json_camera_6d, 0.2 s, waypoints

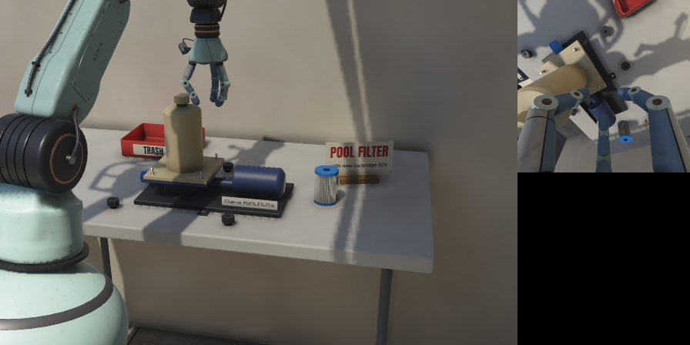R -120 -179 1541, 1 95 32, 96 -10 28, 47, tips 0 -32 146, 27 16 147, -27 16 147. Base. Camera 1389, -1 -93 -38
{"arm": {"position": [-0.120, -0.179, 1.541], "rotation": [-0.294, -0.305, 0.906, 0.956, -0.101, 0.276], "gripper": 0.047, "thumb": [0.000, -0.032, 0.146], "index": [0.027, 0.016, 0.147], "middle": [-0.027, 0.016, 0.147]}, "base": [0.000, 0.000, 0.000]}

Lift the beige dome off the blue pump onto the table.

{"arm": {"position": [-0.138, -0.204, 1.502], "rotation": [-0.241, -0.326, 0.914, 0.970, -0.082, 0.227], "gripper": 0.047, "thumb": [0.000, -0.032, 0.146], "index": [0.028, 0.016, 0.147], "middle": [-0.027, 0.016, 0.147]}, "base": [0.000, 0.000, 0.000]}
